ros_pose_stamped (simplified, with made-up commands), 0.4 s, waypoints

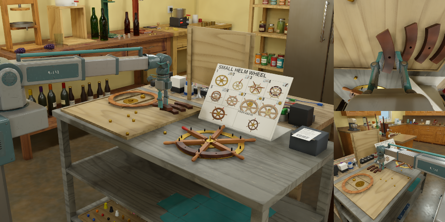R 787 -143 67, 0 0 -100, 100 8 0, 28. Camera -558 -1486 703, 67 66 -33, 70 -72 0
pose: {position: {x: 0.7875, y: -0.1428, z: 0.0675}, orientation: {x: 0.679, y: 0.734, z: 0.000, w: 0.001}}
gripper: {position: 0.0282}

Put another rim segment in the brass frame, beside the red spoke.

pose: {position: {x: 0.7394, y: -0.2260, z: 0.0841}, orientation: {x: 0.447, y: 0.895, z: -0.001, w: 0.000}}
gripper: {position: 0.0174}
